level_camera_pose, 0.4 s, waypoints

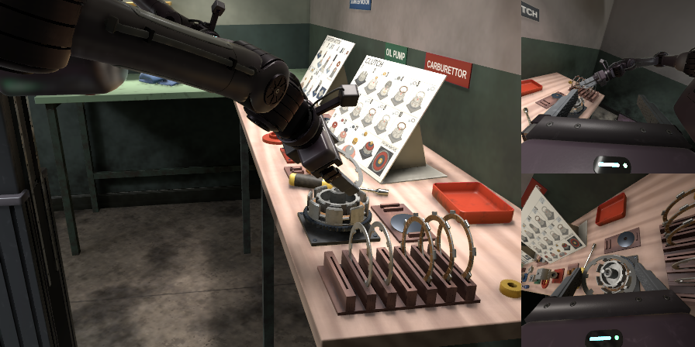R 132 269 745, 56 63 54, 21 52 -83, 98. L -70 117 991, 39 7 -92, -88 -25 -40, 110. Base. Camera 388, 0 36 93, 100 1 0
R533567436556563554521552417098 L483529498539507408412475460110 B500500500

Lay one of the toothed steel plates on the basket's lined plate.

R535572447554552566573511432088 L483529498539507408412475461110
